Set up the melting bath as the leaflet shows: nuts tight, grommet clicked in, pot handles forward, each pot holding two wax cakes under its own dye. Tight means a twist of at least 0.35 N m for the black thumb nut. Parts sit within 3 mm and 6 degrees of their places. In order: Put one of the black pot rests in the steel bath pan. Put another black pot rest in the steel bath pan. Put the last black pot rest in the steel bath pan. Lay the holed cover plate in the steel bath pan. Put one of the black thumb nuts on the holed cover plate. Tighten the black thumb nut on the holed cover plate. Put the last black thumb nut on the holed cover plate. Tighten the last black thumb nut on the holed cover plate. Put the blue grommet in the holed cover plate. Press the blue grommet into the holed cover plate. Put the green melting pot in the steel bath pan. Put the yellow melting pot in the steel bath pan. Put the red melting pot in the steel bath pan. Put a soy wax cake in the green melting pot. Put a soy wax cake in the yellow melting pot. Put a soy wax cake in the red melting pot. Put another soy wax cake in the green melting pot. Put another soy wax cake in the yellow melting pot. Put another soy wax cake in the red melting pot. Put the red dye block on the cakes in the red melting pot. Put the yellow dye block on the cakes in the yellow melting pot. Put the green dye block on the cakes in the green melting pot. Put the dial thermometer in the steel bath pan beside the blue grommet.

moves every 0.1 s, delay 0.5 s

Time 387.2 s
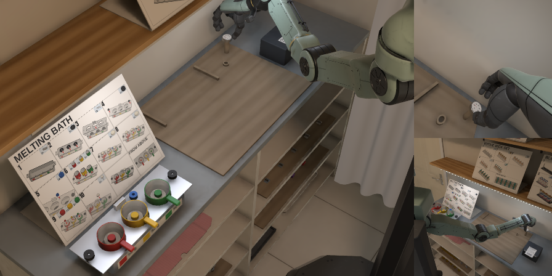C547 R517832696486598510422483560046t519523649i531589650m508589650r487549580e579786594

hold
Rt500504500i500496500m500497500
Rt500507500i500492500m500493500
Rt500510500i500489500m500490500
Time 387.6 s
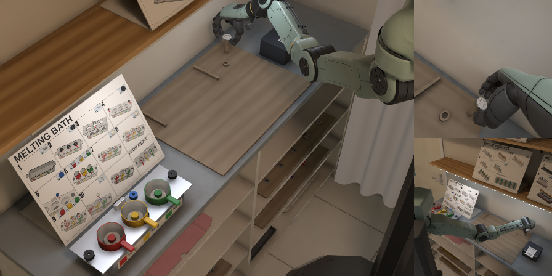C547 R517837696486598510422483560046t519523649i531589650m508589650r487549580e579786594

Rt500511500i500489500m500489500
Rt500499500i500494500m500489500
Rt500503499i500498499m499500500
Rt501508498i499497499m500499499r500500499
Rt501516497i499496499m500499498r500500496
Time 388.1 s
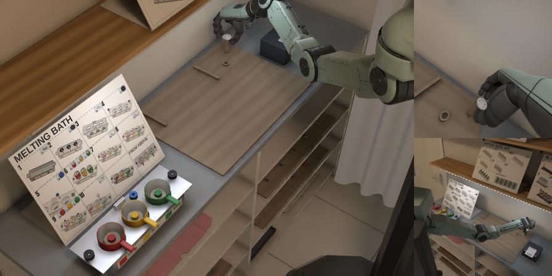C547 R517837696486598511422483560037t520528649i531583650m508584650r487549580e579786594

Rt501516496i499494498m500495497
Rr500500496
R500493500t501515497i499492498m500493498r500500497
R500482500t501513497i499493498m500494498r500500497
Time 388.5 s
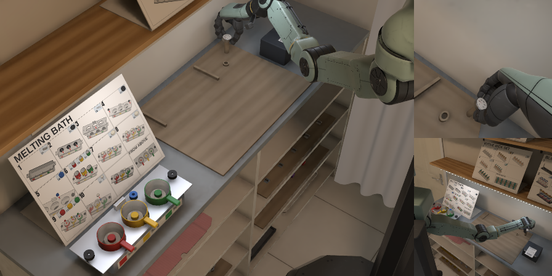C547 R517837696486598511422483560030t519528649i531577650m508578650r487549580e579786594

R500473500t501514497i499492498r500500497
R500468500t502515497r500501497
R498469495r500501497
R494474486r500501497
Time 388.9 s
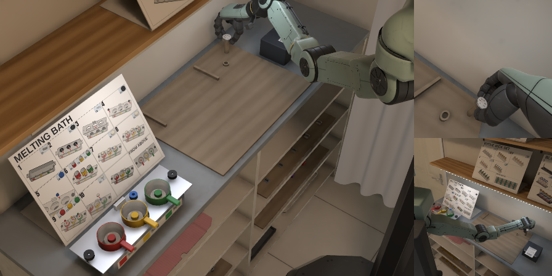C547 R517837696486599510422483560028t519531649i531578650m508579649r487549575e579786594

R490481475
R486488466r500501498
R484494459
R483497455
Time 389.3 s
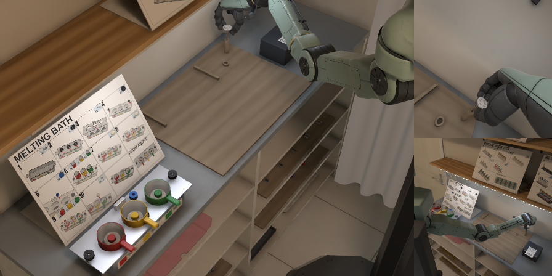C547 R517825695486598511422482560028t519531649i531577650m508579650r487549572e579786594

R482499454r499501499
R481500452
R481500450
R481500449
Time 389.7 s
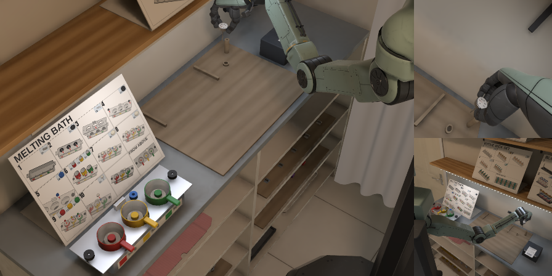C547 R512818684486598511422482560028t519531649i531577650m508579649r487550569e578792589

R480500449
R480501450
R480501450
R480501449
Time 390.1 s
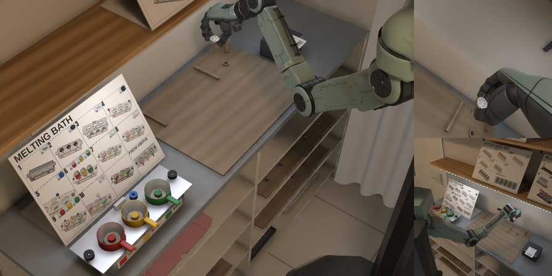C547 R504817664486598511422482560028t519531649i531577650m508578649r486552568e575803577

R481500450
R481500450
R481500450
R481500451
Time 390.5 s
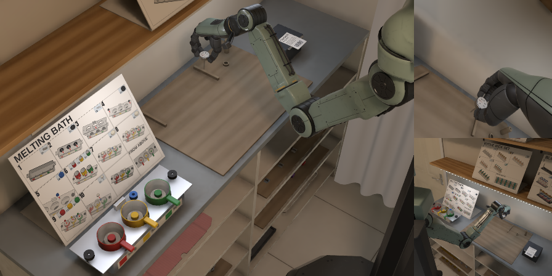C547 R495817642486598511422482560028t519531649i531577650m508578649r486552568e572811564

R481500451
R481500450
R481500450
R481500451
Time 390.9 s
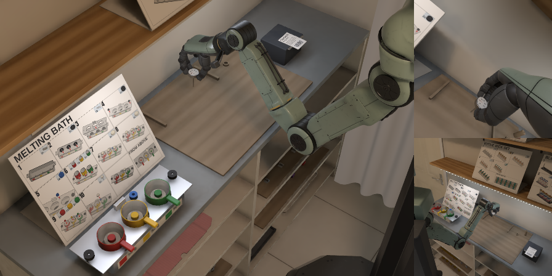C547 R486817620486598511422482560028t519531649i531577650m508578649r486552568e570816552

R481500451
R481500451
R481500451
R481500451
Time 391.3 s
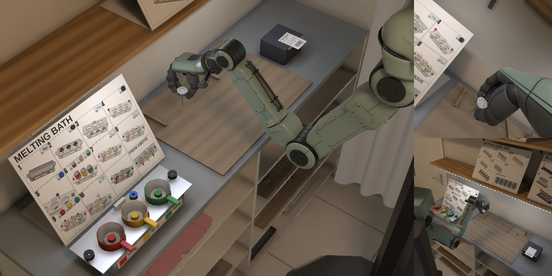C547 R477817598486598511422482560028t519531649i531577650m508578649r486552568e568819542

R481500450
R481500450
R481499451
R481499451
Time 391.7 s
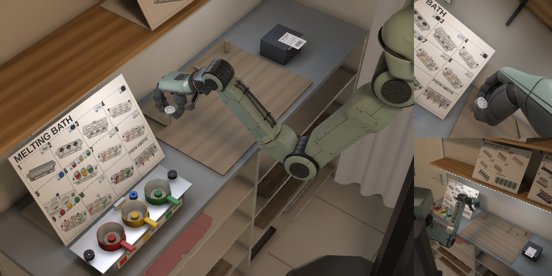C547 R468817577486598511422482560028t519531649i531577650m508578649r486552568e565820532

R481500452
R482501452
R482501452
R482503453
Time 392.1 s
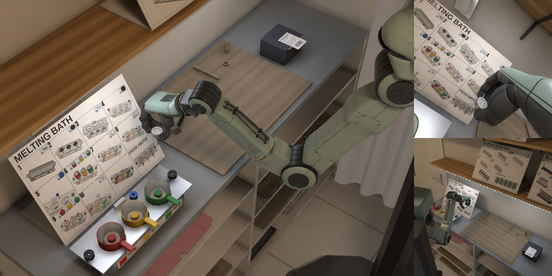C547 R459817555486598511422482560028t519531649i531577650m508578649r486552568e560820523

R484504460
R489506470
R494505482
R498503494
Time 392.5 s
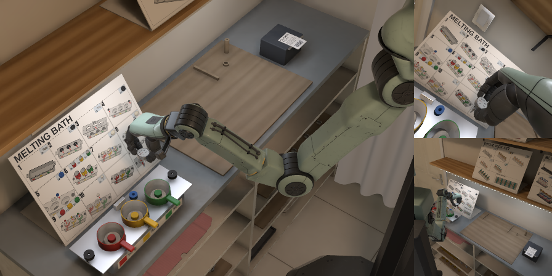C547 R450817534486598511422482560028t519531649i531577650m508578649r486552568e555817515

R500501500499500501500
hold
R500500500
hold
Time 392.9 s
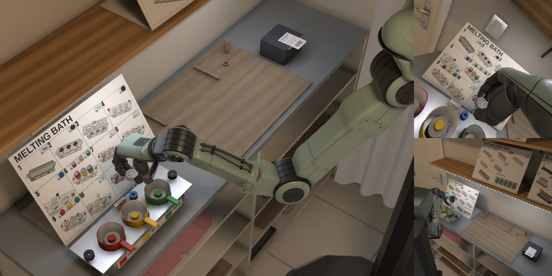C547 R444820518486598511422483560028t519531649i531577650m508578649r486552568e551814507

Rt503515496
hold
hold
R501504500500502499500t502511498i499494499m500496499
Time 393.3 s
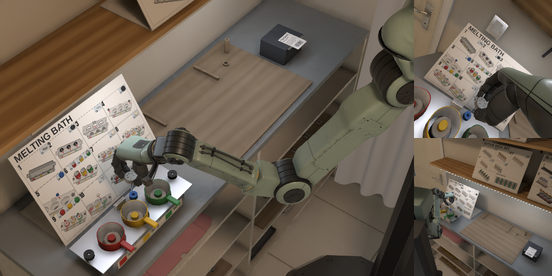C547 R444820518485598510422482560028t519531649i531577650m508578649r486552568e551814506

R501509499499504499500
R501511499
R500510500
R500506500
hold
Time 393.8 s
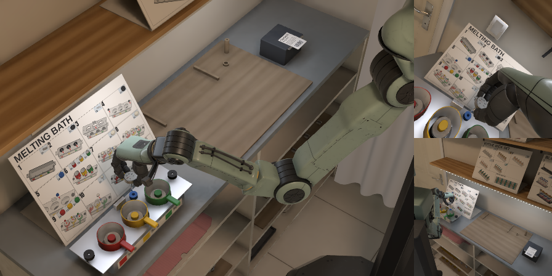C547 R444820518486598510423482561028t520531649i531577650m508578649r486552568e551814506

hold
hold
R500509500
R500518500
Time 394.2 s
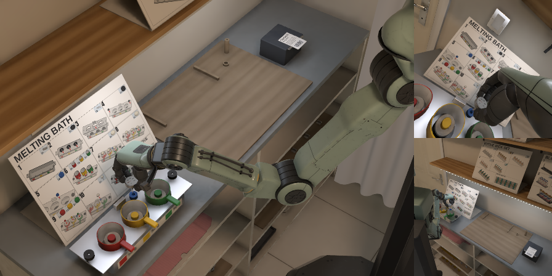C547 R444825517487599510424484563029t520531649i531578650m509579650r486552568e552815506

R500523500
R500522500
R500517500500500500500
R500511500
R500506500
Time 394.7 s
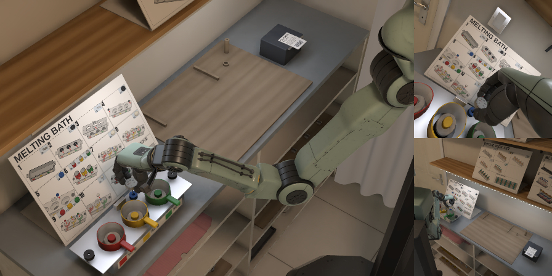C547 R444828517487599510424484563029t520531649i531578651m509579650r486552568e552815506

hold
Rt500511497
hold
Rt500508499i499495499m500497499
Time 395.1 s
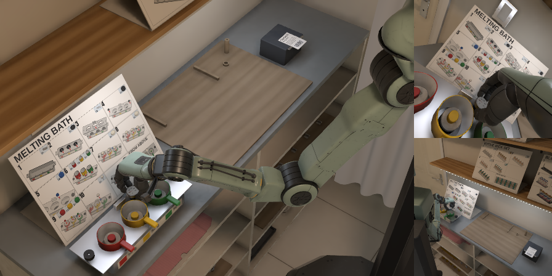C547 R444836517487599510424484563029t520531649i531578651m509579650r486552568e556817507

Rt501503500i500498500m500499500
Rt501500500i500501500m500501500
Rt501500500
Rt501499500i500501500m500501500
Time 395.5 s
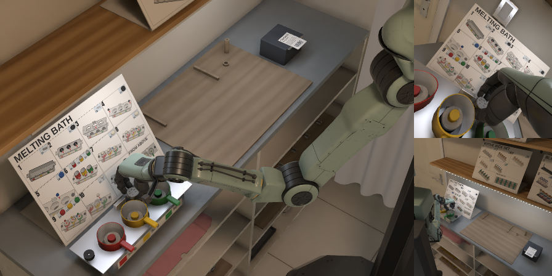C547 R444837517487599510424484563028t520531649i531578650m509579650r486552568e556818507

Ri500501500m500501500
Rt500497500i500503500m500503500
Rt500494499i500508499m500507499r500499503
Rm500506500r500499506
Rt500497500r501499506
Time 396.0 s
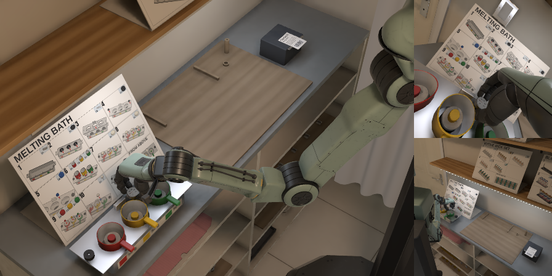C547 R444837517487599510424484563031t520529649i531579651m509580650r486552568e556818507

Rt500499500r501499507
Rr501499506
R500498500i499500500r500498505
R500491500
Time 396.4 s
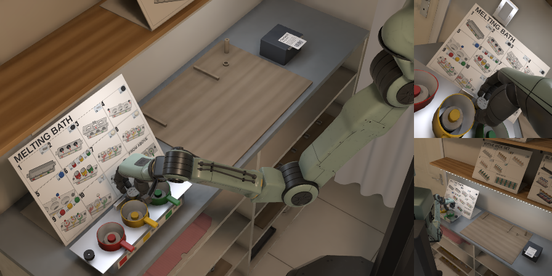C547 R444837517487599510424484563037t520527649i531582650m509583650r486551568e556818507

R500483500
R500479500t500501500r500500501
R500481500
R500488500
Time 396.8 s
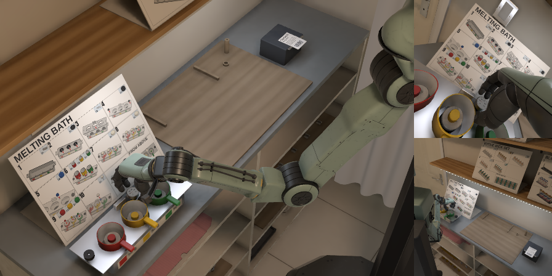C547 R444837517487599510424484563044t520524649i531587650m509587650r487550577e556818507

hold
hold
hold
hold
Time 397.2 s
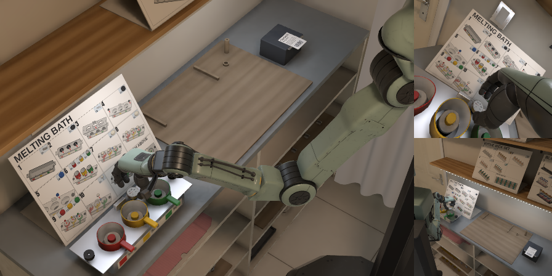C547 R444831517487599510424484563044t520524648i530587650m509587650r487548579e554817506

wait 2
Rt500499501i500502501m499499499
Rt499492502i498511503m499489494
Rt499478502i494525502m498471473
Rt500469499i494532498m499469455
Rt500471497i493526496m501478451
Ri494514496m501492470
Rt500492498m501499486
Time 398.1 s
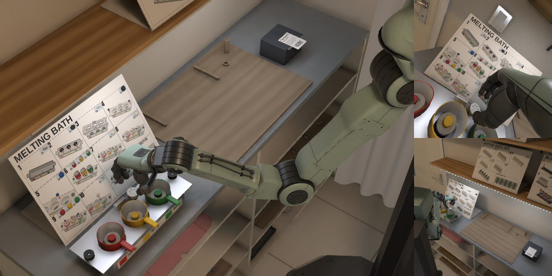C547 R444828517487599510424484563045t520524649i530589650m508586649r487548580e553816506

Rm500500494
hold
hold
hold
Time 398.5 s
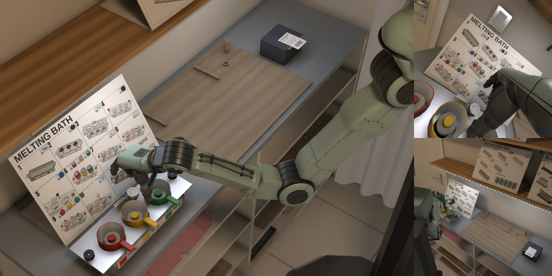C547 R444828517487599510424484563077t519491649i523623649m507553599r487548580e553816506

hold
hold
hold
hold
hold
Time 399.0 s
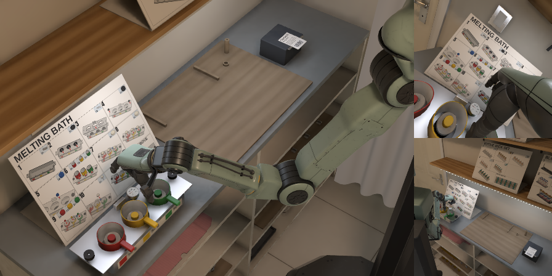C547 R444828517487599510424484563082t519487647i520625648m508552590r487548580e553816506

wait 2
R509495500500497499500
R519491500499492498500
R530493500499488498500
R537496500498485497500
R540498501498484496500
R539500501498484496500
R539504500499484496500
R537507500499485496500
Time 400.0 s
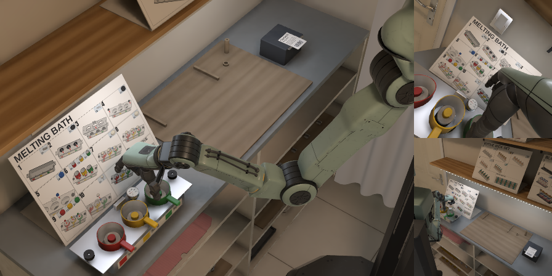C547 R449825517488599508419485557083t519487647i520625648m508552590r487548580e555817507

R528511500499489496500
R517513500499493497500
R508509500
hold
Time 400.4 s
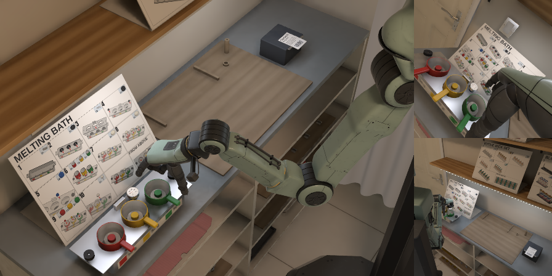C547 R467825516491599503407490536083t519487647i520625648m508552590r487548580e568824511

hold
hold
hold
hold
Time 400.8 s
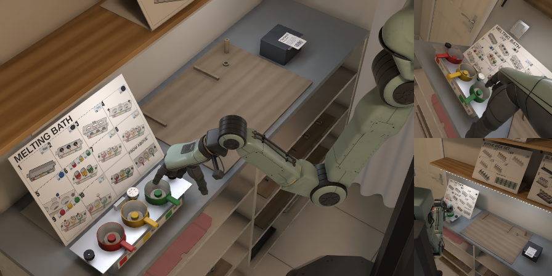C547 R478830516494600501403494522083t519487647i520625648m508552590r487548580e578827513

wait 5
R500510500
R500519500
R500519499
R500514499
R500510500
